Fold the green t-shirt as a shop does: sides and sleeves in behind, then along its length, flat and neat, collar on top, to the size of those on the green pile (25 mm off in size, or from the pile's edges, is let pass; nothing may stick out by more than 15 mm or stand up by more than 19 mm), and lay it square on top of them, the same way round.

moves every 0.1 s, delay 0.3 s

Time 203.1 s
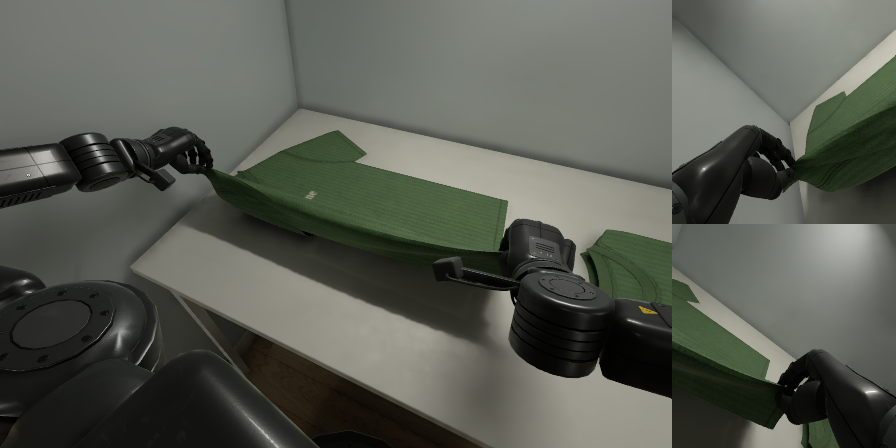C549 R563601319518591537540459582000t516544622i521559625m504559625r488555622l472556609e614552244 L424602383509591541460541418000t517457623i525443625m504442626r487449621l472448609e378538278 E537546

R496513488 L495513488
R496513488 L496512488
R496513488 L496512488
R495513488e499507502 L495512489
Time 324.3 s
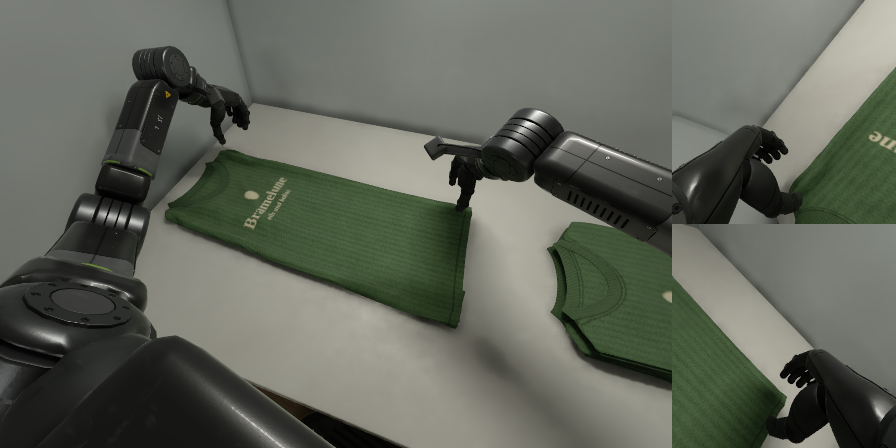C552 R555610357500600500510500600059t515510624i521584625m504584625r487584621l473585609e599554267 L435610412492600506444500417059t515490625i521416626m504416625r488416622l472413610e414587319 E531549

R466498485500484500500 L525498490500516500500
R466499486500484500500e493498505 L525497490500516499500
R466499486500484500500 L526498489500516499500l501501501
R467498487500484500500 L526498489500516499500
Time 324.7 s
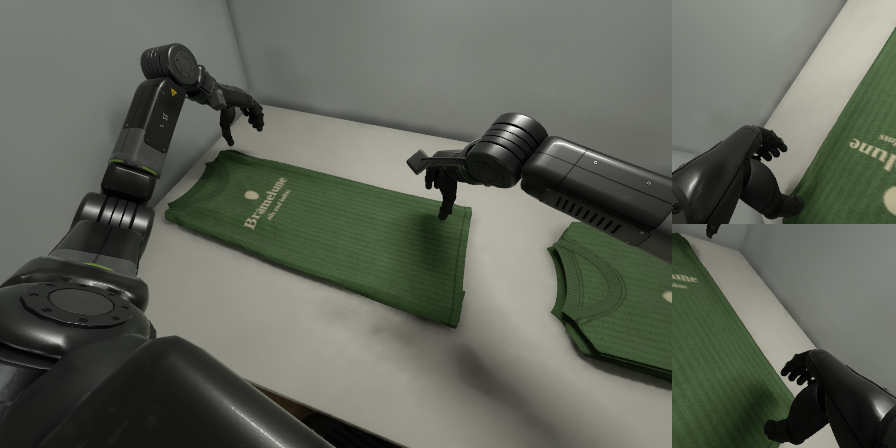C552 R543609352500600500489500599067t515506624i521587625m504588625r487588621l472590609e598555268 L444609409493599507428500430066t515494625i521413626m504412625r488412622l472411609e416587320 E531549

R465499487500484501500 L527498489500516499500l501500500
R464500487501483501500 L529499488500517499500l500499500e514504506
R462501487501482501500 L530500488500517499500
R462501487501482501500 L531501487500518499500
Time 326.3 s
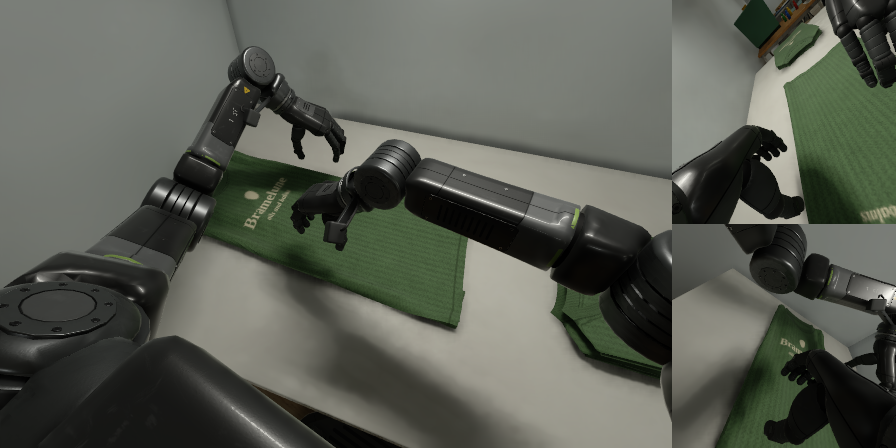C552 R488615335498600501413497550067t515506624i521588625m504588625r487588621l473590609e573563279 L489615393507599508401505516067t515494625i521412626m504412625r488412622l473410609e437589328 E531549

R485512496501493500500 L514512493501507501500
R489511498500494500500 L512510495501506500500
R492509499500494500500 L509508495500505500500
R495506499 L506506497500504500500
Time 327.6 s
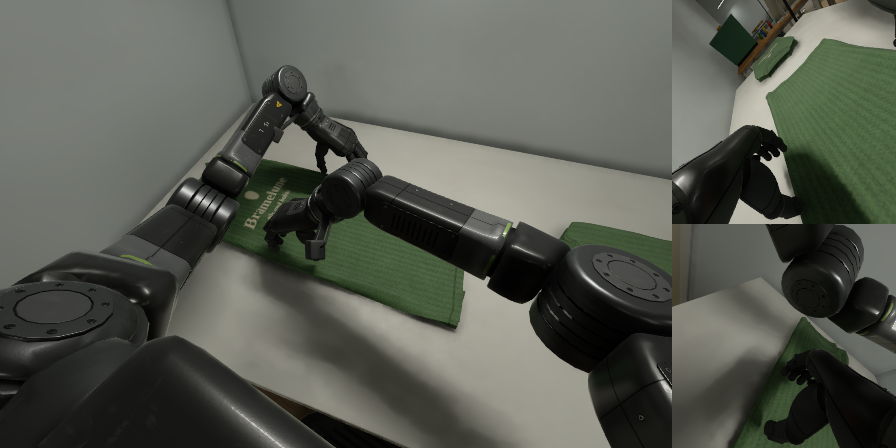C552 R477624334497600501406497533067t515506624i521588625m504588625r487588621l473590609e563570279 L499623389507599508406504533067t515494625i521412626m504412625r488412622l473410609e444590328 E531549

R500510499 L499510497
R500507499e497501500 L499507498
Re498499501 L500503498
Lt500497500i500501500m500501500r500504500l500504500
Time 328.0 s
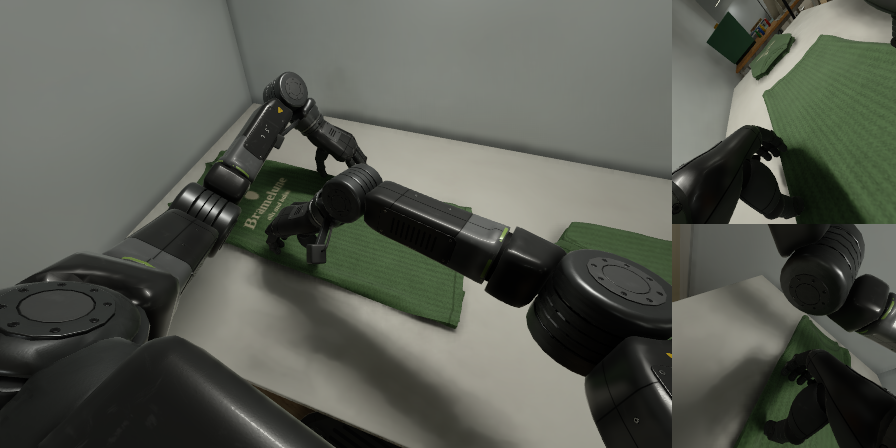C552 R477628334497600500406497534067t515506624i521588625m504588625r487588621l473590609e562572279 L499628388506599509406503534067t515494625i521412626m504412625r488412622l473410609e444593327 E531549

Lt501492500i500503500m500503500r500505500l500505500
Lt501487500i499506500m500504500
Lt500491500m500504500r500504500l500503500
L500499499t500496500i500504500m500504500r500505500l500505500
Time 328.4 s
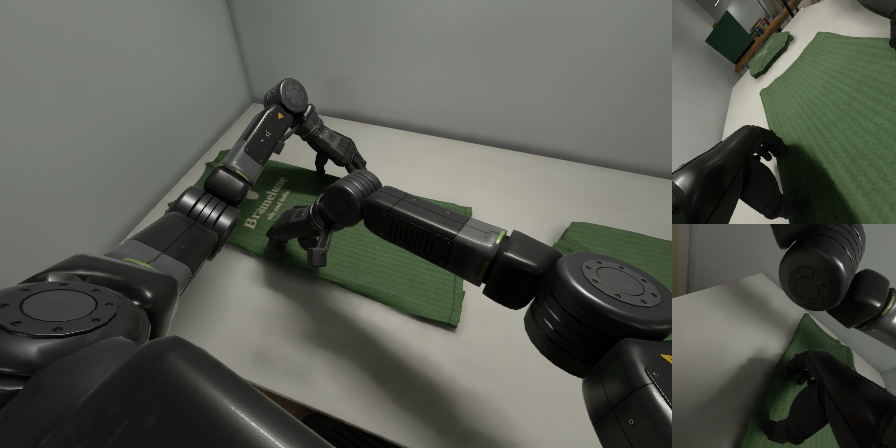C552 R477629334497600500406497534067t515506624i521588625m504588625r487588621l473590609e562572279 L498629388506599509406503534065t515493625i521413626m504413625r488414622l473413609e444593326 E531549

R500501499 L500500499t500499499i500504499m500505499r500507500l500507500
R500502499 L501502499m500505500r500507500l500506500
R500503498 L501503499i500502500l500505500
R500503498 L501503499i500501500m500503500r500504500
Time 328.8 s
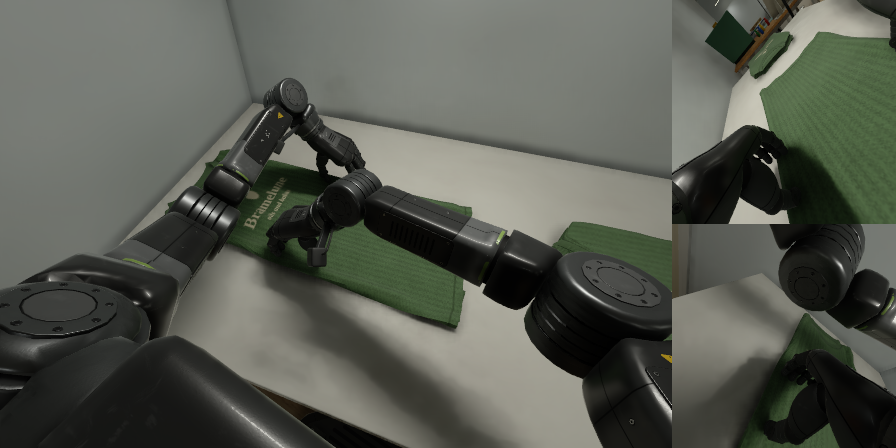C552 R477629334497600500406497534067t515506624i521588625m504588625r487588621l473590609e562572279 L498629388506599509406503533050t515483625i521419626m504417625r488419622l473418609e444593326 E531549

R500503499 L500503499l500503500
R500503499 L500504499t499501500i500501500
R500503499 L500504499r500501500
R501503499t500501500
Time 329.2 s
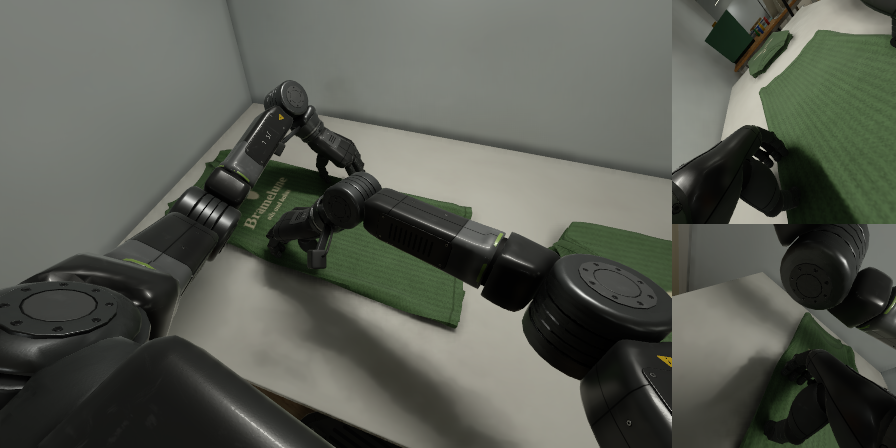C552 R477631334497600500406497534067t515506624i521588625m504588625r487588621l473590609e561573279 L499631389506599509406503534046t516483624i521422625m504422625r488426622l473424609e444593326 E531549

R501503499
hold
L500504499
Rt501501501
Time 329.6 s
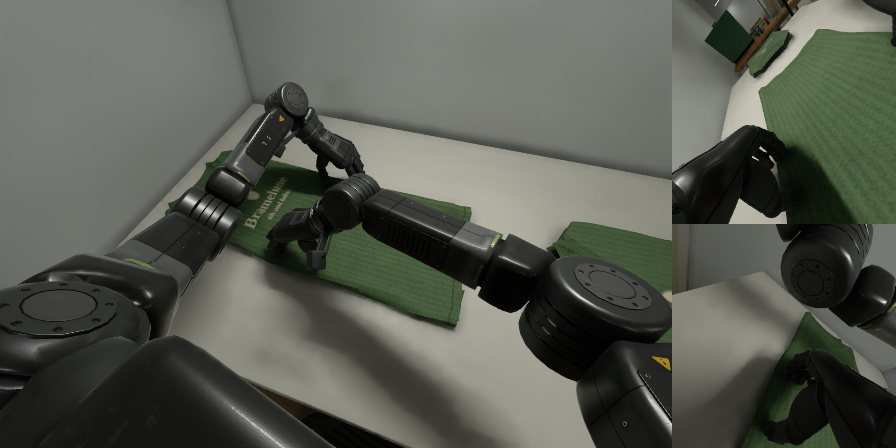C552 R477631335497600500406497534067t514505624i521588625m504588625r487588621l473590609e561573279 L499631389506599509406503533046t515483624i521422625m504422625r488427622l473426609e445593327 E531549

L500503499
Rt501502501m501500501
Rt502502500
Rt501500500i500499500r500499500
Rt501505500i500497500m500499500r500494500l500494500
Rt501510500i500494500m500497499r500493500
Rt501509500
Rt501514500i500493500m500495500r500497500l500498500 Lt500497500i500502500m500502500
Rt501521498i500490499m500493499r500496500l500497500 Lt500492500i500504500m500503500
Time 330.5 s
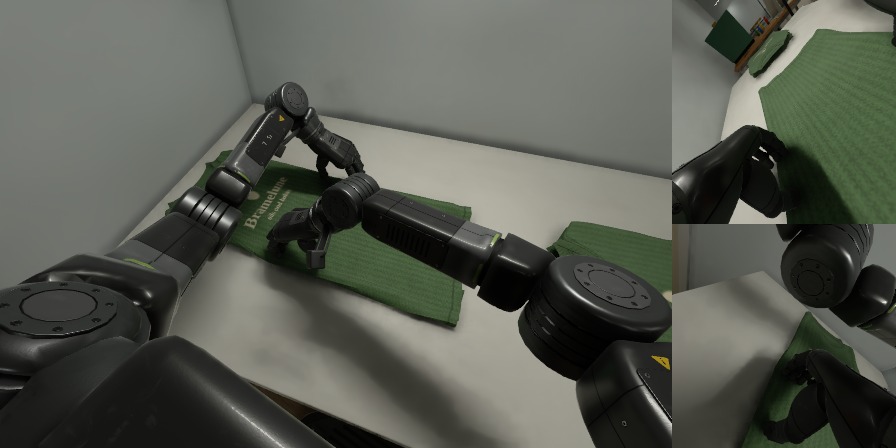C552 R477631335497600500406497534066t515506624i521586625m504587626r487585621l473586610e561573279 L499631389506599509406503533046t515483624i521422625m504422625r488427622l473426609e445594327 E531549

Rt502525496i499487498m500491499r500496500l500496500 Lt501486498i500507499m500504499r500501500
Ri500489498m500491499r500493500l500494500 Lt502478496i500512498m500507499r500502500l500502500
Rt501509498i500492499m500492500r500491500l500492500 Lt502478495i500513498m500508499r500503500l500503500
Rt500499501i500496501m500494501r500491500l500491500 Lt501485497m500507500r500504500l500504500
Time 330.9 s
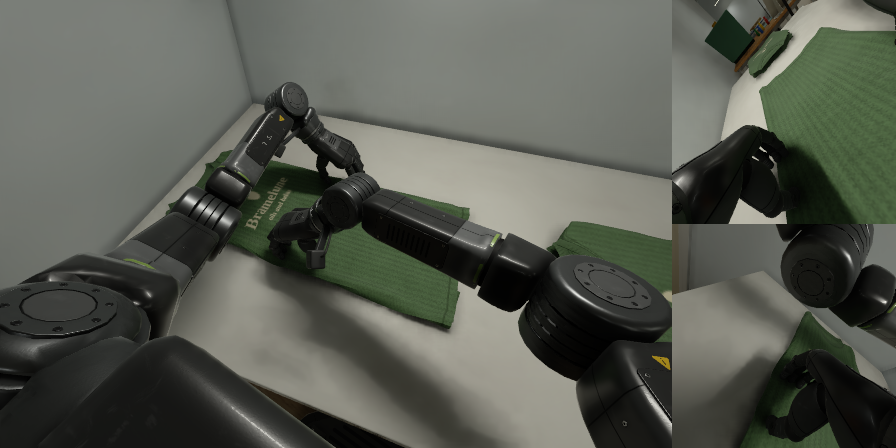C552 R477631335497600500406497534044t515519624i521577625m504581625r487580621l473581609e560573279 L499631389506599509406503533041t515480624i521424625m504424625r488427622l473426609e445593327 E531549

Rt499495502i500499501r500493500l500493500 L500503499t500497500i500505500m500505500r500506500l500506500
R501502499t499495502i500500501m500497501r500495500l500495500 Lt499504502m500503501r500506500l500506500
R501503499m500497500r500496500l500496500 Lt499506502i500502501r500505500l500506500
Rt499496501r500497500l500496500 Lt499506502i500501501r500504500
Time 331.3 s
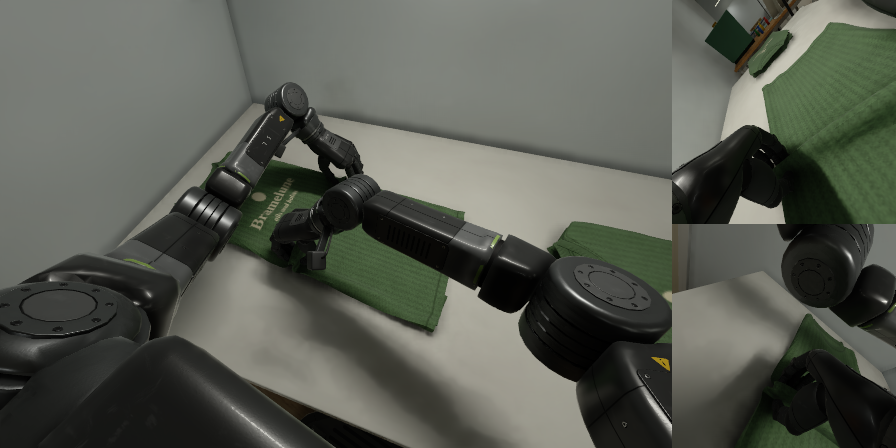C552 R477632335497600501406497534023t516532622i521568624m504572624r487570621l473572609e561573279 L499632389507599509406503534012t516460620i521435624m504432624r488431622l473429609e445593327 E531549

R502504499t499495501m500499500l500498500 Lr500502500
Rt499493501i500503500m500502500r500503500l500503500 Lt500507502i500497501m500499501r500497500l500497500
Rt499490502i500506501m500504501r500508500l500509500 Lt500510502i500495501m500496501r500493500l500493500
R503503499t499489502i500508501m500505501r500510500l500510500 Lt500510502i500494501m500495501r500491500l500491500
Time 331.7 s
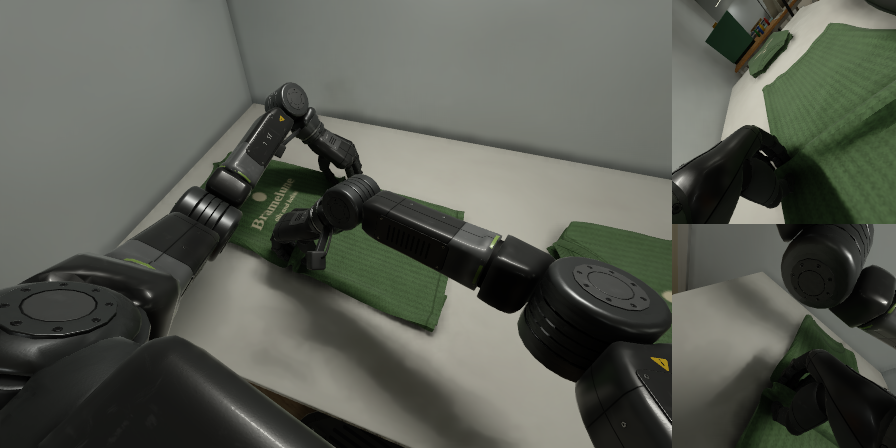C552 R476632335496600501406496534024t516530623i521567625m504570625r487565621l472567609e561574279 L499631389507599509406504534016t515466622i521436625m504434625r488438622l472436609e445593327 E531549

Rt500489502i500507501m500505501 Lt500510501i501493500m500495500
Rt500489501i500505500 Lt500508501i501493500m500496500
Rt500489501i500504500m500503500 Lt500508501i501494501
Rt500489501l500501500 L500503499t500507501i500495501m500497501
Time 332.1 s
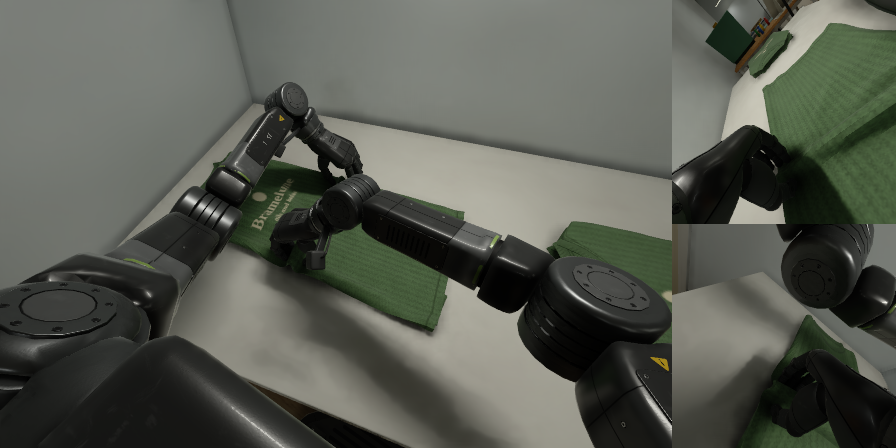C552 R477631335496600501406496534034t515525624i521574625m504574625r487575621l472576609e561574279 L499631389507599509406503534027t515473624i521433625m504431625r488429622l472427609e445593327 E531549

R502503499t500498501i500501500m499500500r500496500l500497500 Lt500502501i500497501m500499501r500503499l500503500
Rt501509499i500495499m500497499r500495500l500495500 L500504499t501491499i500503500m500502500r500505499l500505500
Rt502519497i500490499m500494499 Lt502480495i500509498m500505499
Rt502527493i500486498m500492499 Lt503474492i499513497m500507498
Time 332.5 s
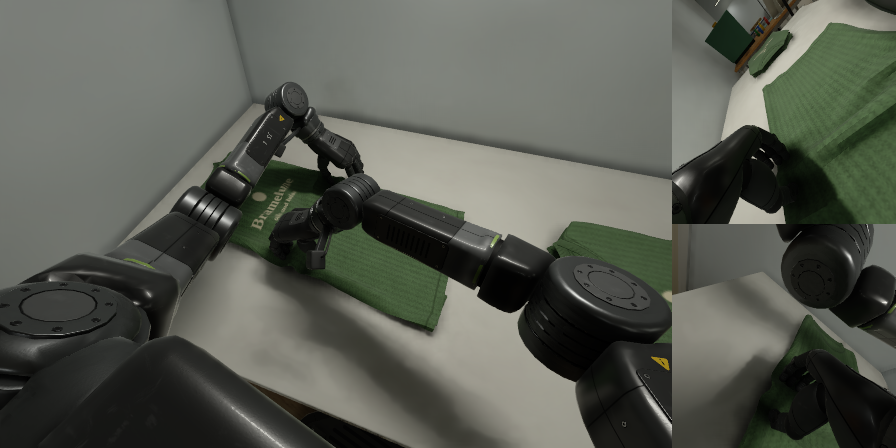C552 R477631335497600501406497534042t515519624i521577625m504576625r487575621l472577609e561573279 L499631389506599509406503534034t514477624i521429625m504428625r488429622l472427609e445593327 E531549

Ri500489498m500493499r500498500l500498500 L500503499t502479493i499512497m500507498r500503500l500502500
Rt501515495i500490498m500493499r500495500l500496500 Li500509498m500505499r500503500l500503500
R501502499t500504499i500494499r500494500l500495500 L499503499t500495499i500506499r500503500
Rt500498502i500497500m500498501l500495500 Lt500498500i500505499m500502500r500503500l500503500
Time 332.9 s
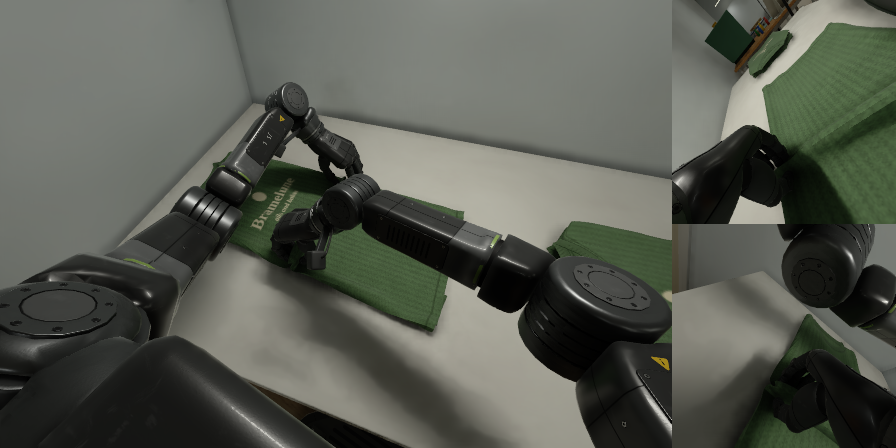C552 R477632335497600501406497534010t516542619i521566624m504568624r487570621l472572609e561574279 L499632389507599509406503534008t516458620i520436624m504434624r488433621l472431609e445593327 E531549

R502503498t500495502i500498500r500496500l500496500 Lt500502501i500503500m500501501
Rt500494503i500499501l500497500 Lt500504502i500502500r500502500l500502500
Rt500495502i500500501r500497500l500497500 Lt499505502i500501501l500502500
Rt499495502i500501501 Lt499505502r500502500
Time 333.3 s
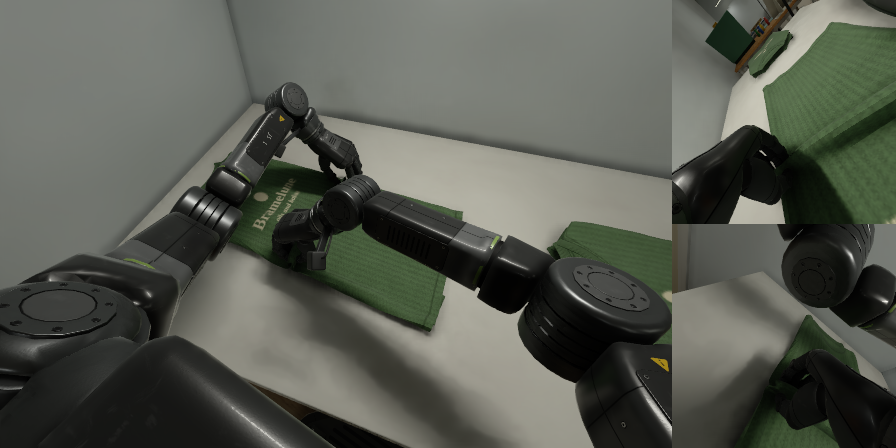C552 R477632335496600501406496534010t516540621i521564624m504566624r487565621l472566609e561574279 L499632389507599509406503534008t516459621i521436624m504435624r488437621l472435609e445593327 E531549

R502504499t499495502r501498500 Lt499505501i500500501l500502500
Rt499495502 Lt499504501
Rt499495502r500498500 Lr500501500
R502504499m500500501l501499500 Lt500503501i501499500
hold
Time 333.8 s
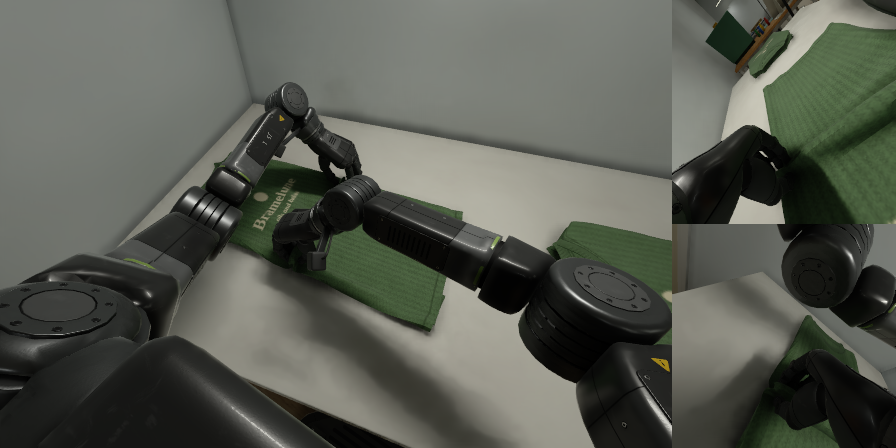C552 R476632335496600501406496534012t516537622i521564625m504565624r487562622l472563609e561574279 L499631389507599509406504534013t515464623i520437625m504435625r488439621l472437609e445593327 E531549

Rt500495501
Rr500498500l500499500 Lt500503501
hold
Lm500500501
L499504499500501501500
Li500499501
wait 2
Li500499500
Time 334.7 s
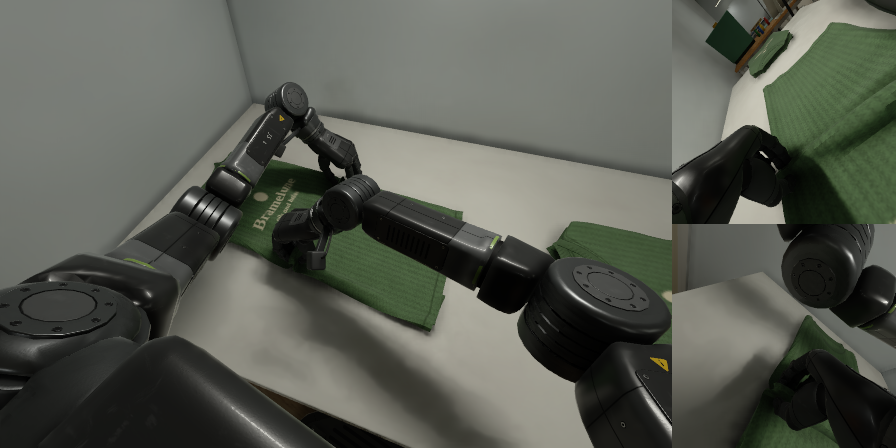C552 R476632335496600501406496534013t516536623i521564625m504565625r487560622l473562609e561574279 L499631389507599509406503534015t515466623i521437625m504435625r488440621l472438609e445593327 E531549

Ll500501500
hold
hold
hold
Rt499495502
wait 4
Rt500496501m500499500 Lt500501500
R503504499t500503499i500497499m500498499 Lt500494498i500503499m500502499
R503503499t501512496i500492498m500496499 Lt501485496i500508498m500505499
Rt502520492i500488496m500494498 L500503498t502478492i500512497m501507498
Li500511497
Rm500495499l500499500 L499503499t502484493i499511496m501506498r500502500l500501500
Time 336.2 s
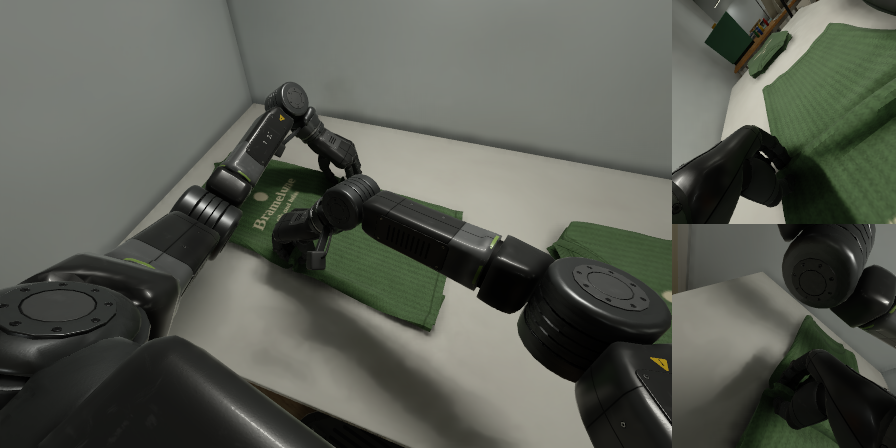C552 R477632335496600501406496534009t515539622i521562624m504563624r487560622l473562609e561574279 L499631389507599509406503534010t515462622i521438624m504437625r488440621l472439609e445593327 E531549

Ri499490497m500494499r500498500 L499503499t502484493
Rt502516493i499489497
Rl500499500 Li500511497
Rm501494498l500499500 Ll500501500
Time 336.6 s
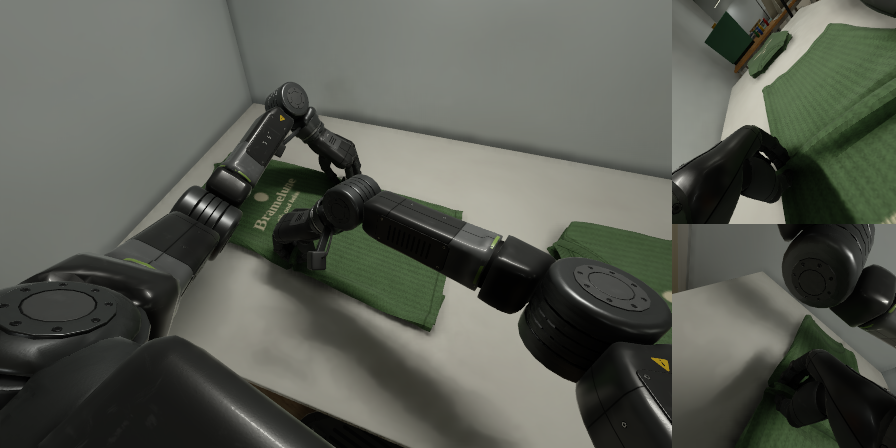C552 R477632335496600501406496534005t515541622i521561624m504562625r487560622l472561609e561574279 L499631389507599509406503534004t516458622i520439624m505439624r488442621l472440609e445593327 E531549

Rt502517493i500489496r501498499l500498500
Lt502483493i500512496m500506498r500501500
Ri500488496m500494498
hold
Lr500501500l501501500
Rt502518492r500498500 Lt501482492m500506498
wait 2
R501500498 L499501499
R502498498e499503499 L499498499
R502494498500500499500m500493498 L499494499m500507498
R501491498 L500490499500499501500i499513496
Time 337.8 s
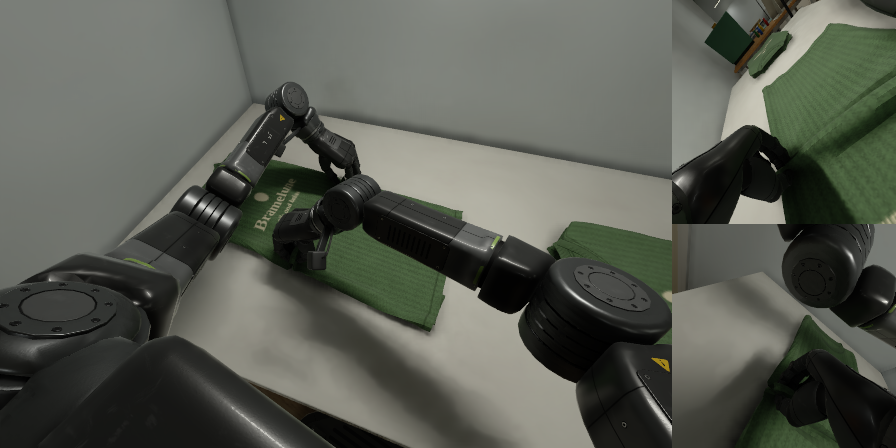C552 R477632335496600501406496534005t515541622i521561625m504561625r487558622l472559609e561574279 L499631389507599509406503534004t516458622i521439625m504439625r488443621l473442609e445593327 E531549

R501486498500499498500l500499500 L500485499
R501483498i499488496r500498499 L500482499500500501500r500501500l500501500
R500480497 L500480499500500501500
R500480497500500499500 L501479498t501481492i499514495m500507497
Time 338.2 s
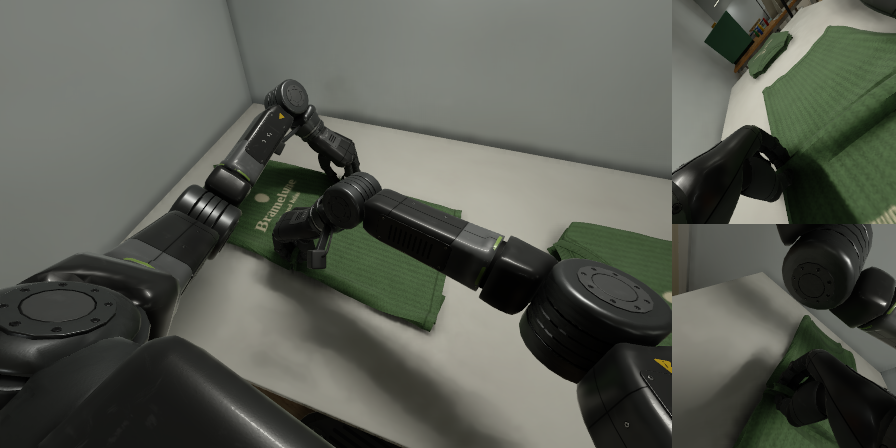C552 R477629334497600501406497534004t515541622i521560625m504560625r488558622l472559609e562573278 L499629389506599508406503534004t516458622i521439625m504440625r488443621l473442609e444592327 E531549

R501479499t502519492 L501479499
R500480498i499488496 L500479499500500501500
R500479498 L500479499r500501500l500501500
R501479498i499487496r500498500l500499500 L501478499
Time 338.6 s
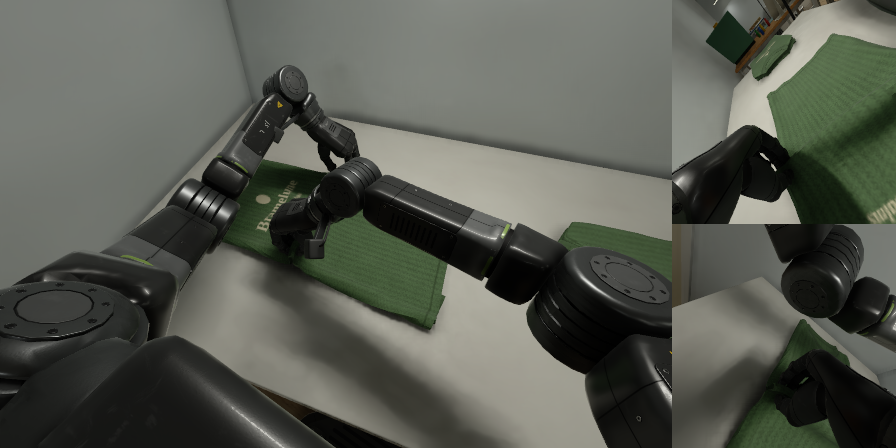C552 R477622334499600501406499534004t515541622i521560625m504560625r487557622l472558609e562569280 L499622389505600508406502534003t516458622i521439625m504440625r488444621l473443609e444590329 E531549

R501478499m501493498 L501478498t502481491
R500478498 L501477498
R500478498500500499500t503520491 L501477499
R500478499i500487495m500493497r500498499l500499500e498485503 L500477499
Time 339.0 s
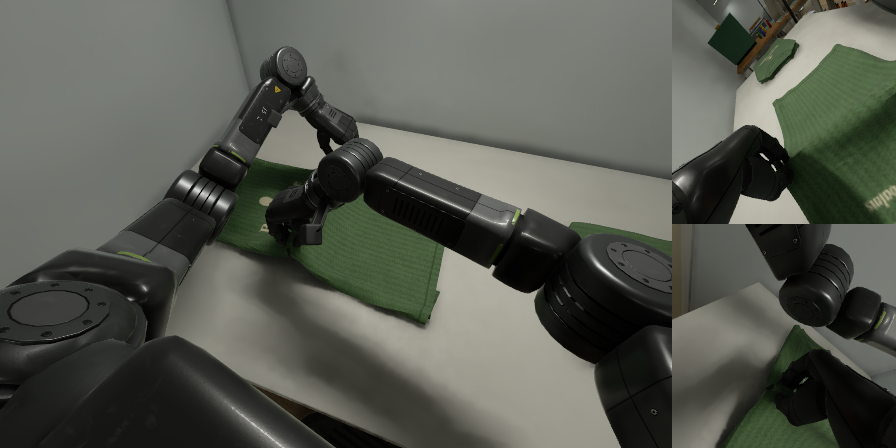C552 R477614334499600501406499534004t515541622i521560625m504560625r487557622l472558609e563565280 L499614389504600508406501534003t516458623i521439625m504440625r488445621l473443609e444587330 E531549

R500477499e498484503 L500476499501500501500
R501477498e499481503 L500476499
R501476498e500482502 L501475499
R501475498e499478502 L501475499e498485506
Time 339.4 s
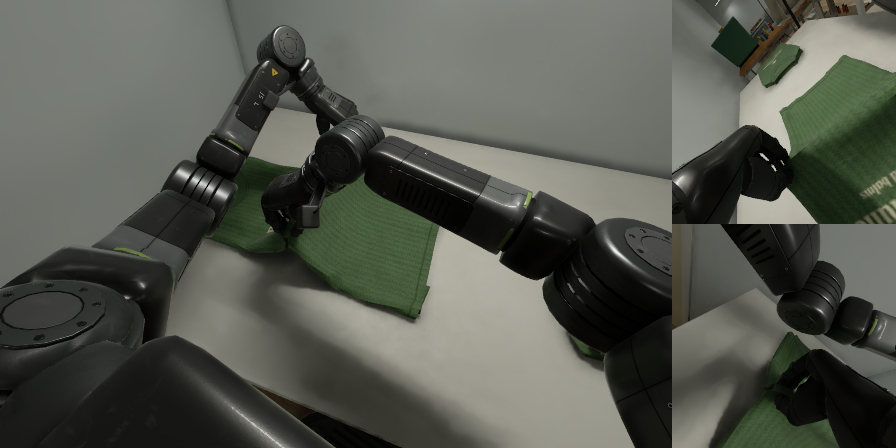C552 R477605334500600500406500534004t516541623i521560625m504559625r487556622l472557609e564559281 L499604389504600508406501534003t516458622i521439625m504440625r488445621l473444609e445583332 E531549

R500475498499500500500e498476502 L501475498e494482507
R500475499e497478501 L500474499e493481507
R499478499e496484501 L500477498e496484505
R500481498e497485500 L501480498e497486504
